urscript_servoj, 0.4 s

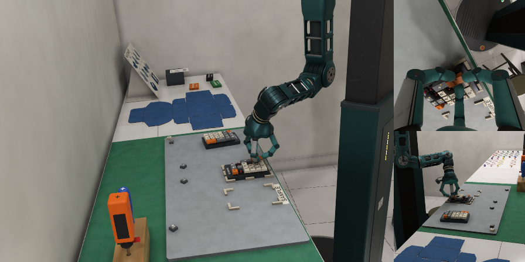R joints -85 -13 108 -40 -99 -86, 167 203 38, 0 0 -100, -97 24 0, 18, tips 0 -18 137, 13 7 136, -16 10 137. Torso joints 792. Base. Camera -482 1188 663, 63 -67 -39, -75 -65 -9
servoj([-1.4859, -0.2295, 1.8772, -0.6953, -1.7311, -1.4941])
rq_move(225)
set_thumb([0.000, -0.018, 0.137])
set_index([0.013, 0.007, 0.136])
set_middle([-0.016, 0.010, 0.137])
set_torso([0.792])
set_base([0.000, 0.000, 0.0000])

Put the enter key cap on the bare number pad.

servoj([-1.4872, -0.2288, 1.8740, -0.6954, -1.7301, -1.4917])
rq_move(216)
set_thumb([0.000, -0.020, 0.137])
set_index([0.015, 0.009, 0.136])
set_middle([-0.019, 0.011, 0.137])
set_base([0.000, 0.000, -0.0001])
